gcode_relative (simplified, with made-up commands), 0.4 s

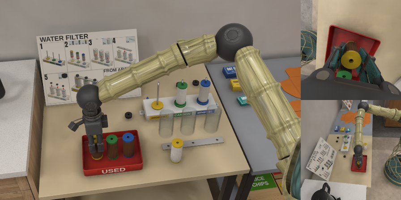R 803 -120 89, -1 0 -100, 75 -66 -1, 39. Camera 135 426 1132, 44 -57 -70, -78 -63 2

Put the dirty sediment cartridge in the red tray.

G91 G1 X-0.5 Y0.1 Z-10.8 A0.0 B0.0 C0.0 S28.2
